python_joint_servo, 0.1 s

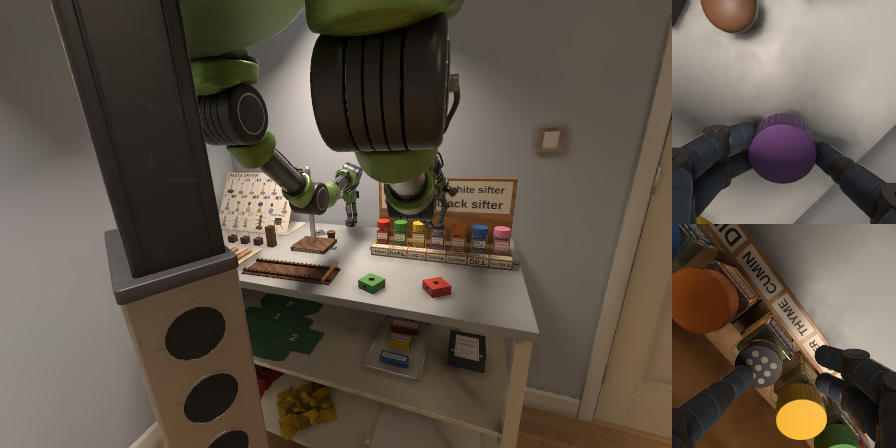R joints -34 55 49 -24 -70 -142, 712 152 137, 1 0 -100, -100 5 -1, 46, tips 0 -32 146, 12 31 147, -12 31 147. L joints 27 44 56 -23 -67 -143, 682 569 57, 0 0 -100, 49 87 0, 40, tips 0 29 145, 12 -29 147, -12 -28 147. Torso joints 584. Base. Camera -159 -452 478, 57 76 -31, 79 -61 -6
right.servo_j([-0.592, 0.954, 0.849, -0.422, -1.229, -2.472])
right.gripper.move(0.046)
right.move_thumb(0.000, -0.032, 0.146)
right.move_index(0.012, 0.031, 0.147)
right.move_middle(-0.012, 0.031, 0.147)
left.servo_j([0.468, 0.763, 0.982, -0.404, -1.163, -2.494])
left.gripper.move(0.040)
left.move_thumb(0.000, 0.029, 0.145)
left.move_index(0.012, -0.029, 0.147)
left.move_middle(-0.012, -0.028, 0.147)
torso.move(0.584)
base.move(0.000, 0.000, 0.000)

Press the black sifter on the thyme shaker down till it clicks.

right.servo_j([-0.602, 0.920, 0.882, -0.429, -1.241, -2.467])
right.gripper.move(0.047)
right.move_thumb(0.000, -0.033, 0.146)
right.move_index(0.012, 0.032, 0.147)
left.servo_j([0.467, 0.765, 0.976, -0.405, -1.160, -2.492])
left.gripper.move(0.025)
left.move_thumb(0.000, 0.023, 0.144)
left.move_index(0.012, -0.024, 0.146)
left.move_middle(-0.012, -0.023, 0.146)
